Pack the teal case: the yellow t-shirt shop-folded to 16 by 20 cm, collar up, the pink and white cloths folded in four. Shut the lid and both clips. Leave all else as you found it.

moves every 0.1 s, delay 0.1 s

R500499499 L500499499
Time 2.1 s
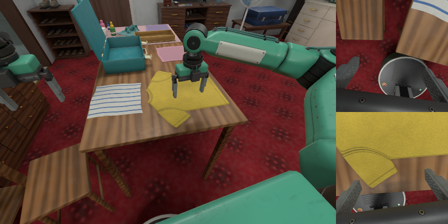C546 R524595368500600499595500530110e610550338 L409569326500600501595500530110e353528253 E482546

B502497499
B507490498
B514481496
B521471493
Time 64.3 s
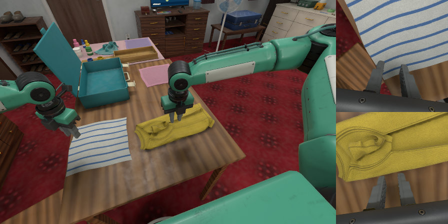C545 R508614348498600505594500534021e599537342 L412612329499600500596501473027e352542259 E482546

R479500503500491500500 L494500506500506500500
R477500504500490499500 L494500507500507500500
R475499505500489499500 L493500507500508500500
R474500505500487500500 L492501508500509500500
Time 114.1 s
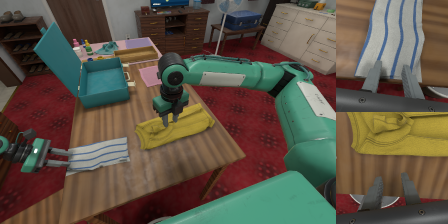C545 R504603336499600500584501554032e595563345 L403637317569570519527500404035e342572221 E482546

L501502499
L501502499
L501502500
L501502500
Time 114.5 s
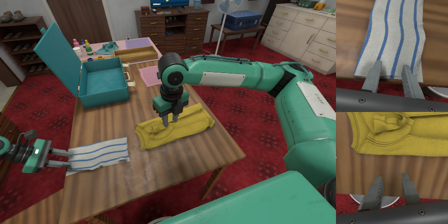C545 R504603336499600500584501554032e595563345 L403638317569570519527500404035e342572221 E482546

L500503499500500500497
hold
hold
hold
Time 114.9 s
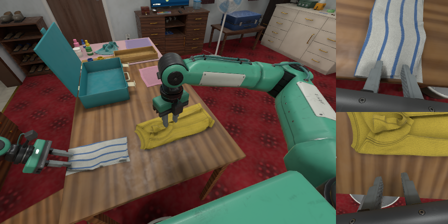C545 R504604336499600500584501554032e595563346 L403638318569569520527500404032e342572221 E482546

hold
L501502499499500501497
L501502499499500501508
L501503499500500500497
hold
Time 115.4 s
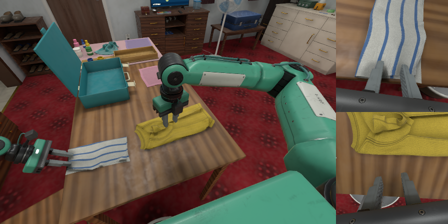C545 R504604336499600500584501554032e595563345 L403638318569569519527500404030e342572221 E482546

hold
L501502498499500501500
L501502498499500501496
hold
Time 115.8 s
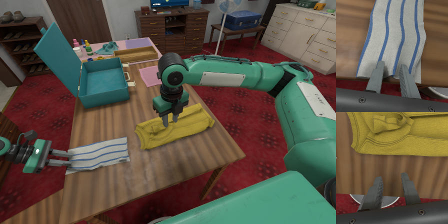C545 R504604336499600500584501554032e595563345 L403638318569569520527500404023e342572221 E482546

L501503499
hold
L501502498499500500496
hold
L501503499
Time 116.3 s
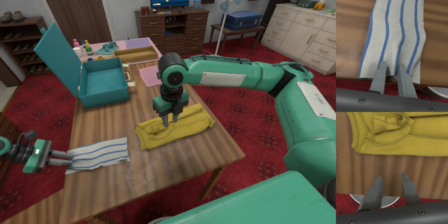C545 R504604336499600500584501554032e595563345 L403638318570569520527500404019e342572221 E482546

L501503499500500501500
L501503498500500501496
hold
hold
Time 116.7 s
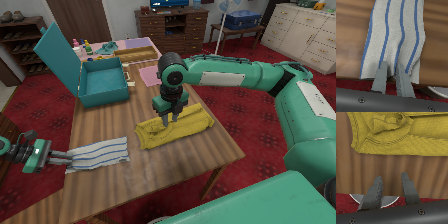C545 R504604336499600500584501554032e595563345 L403638318569569520527501404015e342572221 E482546

hold
L501502499499500500496
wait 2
L501503498500500501500
L501503498500500501497
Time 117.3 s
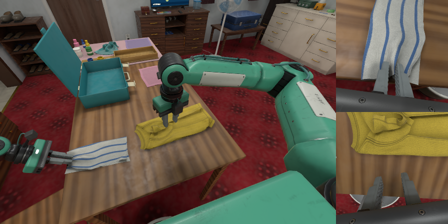C545 R504604336499600500584501554032e595563345 L403638318570569520527500404012e342572221 E482546

hold
L500502499
hold
L501503499499500501497
hold
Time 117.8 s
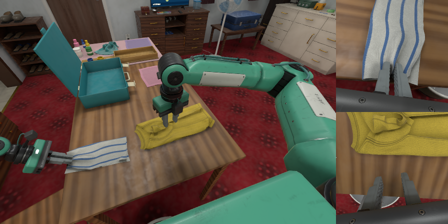C545 R504604336499600500584501554032e595563345 L403638318569569520527500404003e342572221 E482546

L501502499500500500504
hold
L501503499500500500495
hold
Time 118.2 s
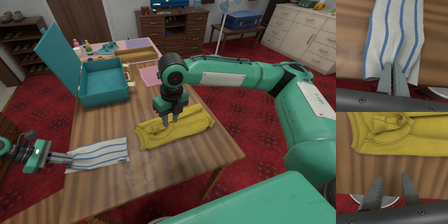C545 R504604336499600500584501554032e595563346 L403638318570569520527500404004e342572221 E482546

L501502499499500501500
hold
hold
hold
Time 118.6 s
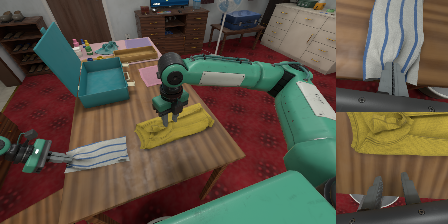C545 R504603336499600500584501554032e595563346 L403638318569569520527500404002e342572221 E482546

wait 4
R506499501500501500500 L503500499
R512498503 L505498500500500501500
R517498504500502500500 L507495501499500505500
R520497505500503500500 L508492501498500509500
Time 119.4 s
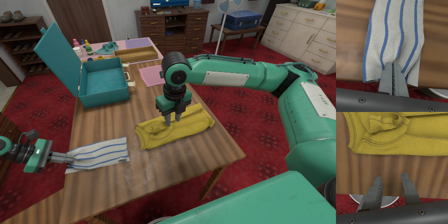C545 R509603337500600500585500553032e600563344 L405637318567572519527500404002e342572222 E482546

R523497505500503500500 L508490501497500511500
R525497506500503500500e524495488 L508491501497500511500
R527497507500503499500 L509490501497501512500
R528496508500504499500 L510490501496501513500
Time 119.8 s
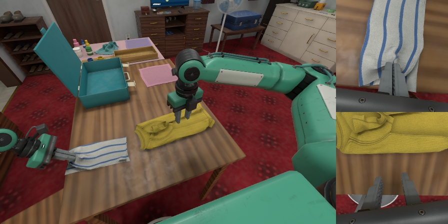C545 R519602340500600500587500549032e610562338 L408634319554582516527500404002e342569226 E482546

R530496509500504500500 L510490501496500513500
R532496509500504500500 L510489502496500514500
R534496509501504500500 L510488502496500515500
R531496508501504500500 L509488502496500514500
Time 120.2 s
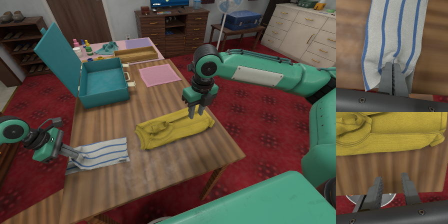C545 R532601344500600500590500543032e622561330 L412629320536593510527500404002e343566236 E482546

R520497505500503500500 L506492501497500509500
hold
hold
hold
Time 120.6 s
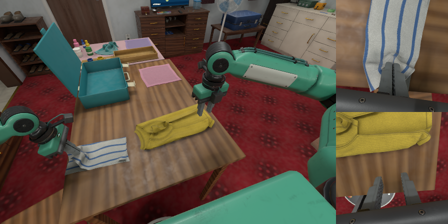C545 R537600345500600500591500541032e626561326 L413628320528596508527500404002e344564240 E482546

hold
hold
R506498501 L499500499501500498500
R512498502500501500500 L498501498502500496500
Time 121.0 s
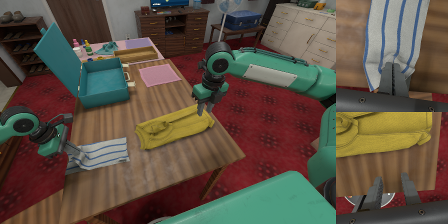C545 R538600346500600500591500541032e627561326 L413628320529595508527500404002e344565239 E482546

R517497504500503500500 L496502498502500495500
R520497505500503500500 L495503498502500494500
R523497506500503499500 L494505498502500493500
R526496507500503499500 L493506498502500492500
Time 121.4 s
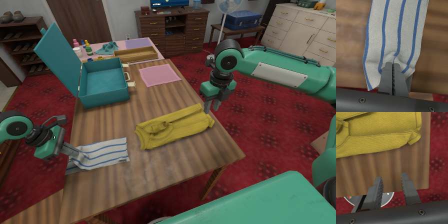C545 R546599348500600500593500537032e633560320 L411629320538592511527500404002e343566234 E482546

R528496508500504500500 L492507497502500492500
R529496508501504500500 L491507497503500492500
R529496507501503500500 L491508497503500492500
R527496507500503500500 L491508496503500492500e499503489
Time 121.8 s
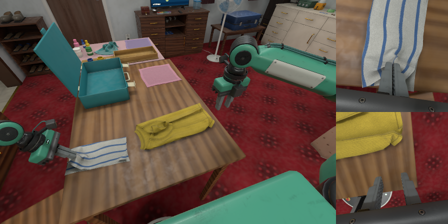C545 R558598352500600500595500532032e640559311 L407633319549586514527500404002e342568228 E482546

R524497507500503500500 L491508496502500493500e499501491
R521497506500503499500 L492507497502500494500
R518497504500503499500 L493507498502500495500
R514498503 L494506498501500496500
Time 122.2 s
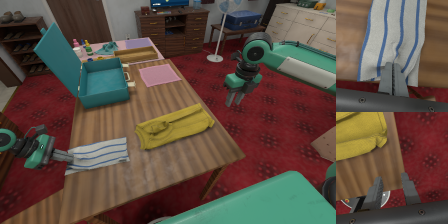C545 R568596355500600500596500528032e644558306 L403636318557581517527501404002e341569224 E482546

R508498501
L499500499500500499500
hold
hold
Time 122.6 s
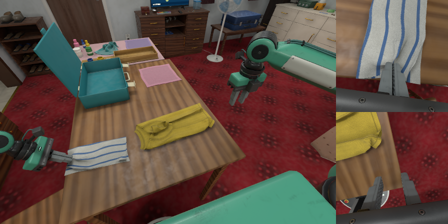C545 R570596355500600500596500528032e645558304 L402637318559579517527500404002e341570223 E482546

hold
hold
R499500499
hold
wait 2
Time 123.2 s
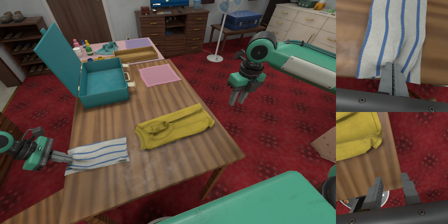C545 R569596355501600500596500528032e645558305 L402637318559579517527500404002e342570223 E482546

L501500499500500500515
L501501499500500500531
hold
L500500499
L500500499
